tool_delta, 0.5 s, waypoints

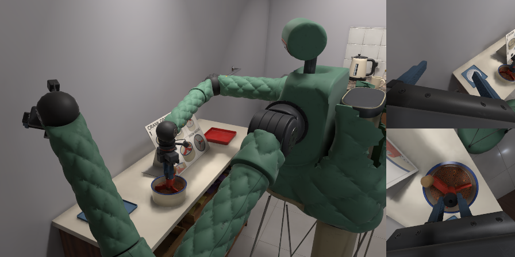R -111 716 1161, 0 100 0, 58 0 -81, 30. L -402 338 798, -47 51 72, 88 35 33, 110. Camera 834, 0 39 92, 100 0 0

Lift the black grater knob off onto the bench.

R500500501500500536515 L500500501500500500500
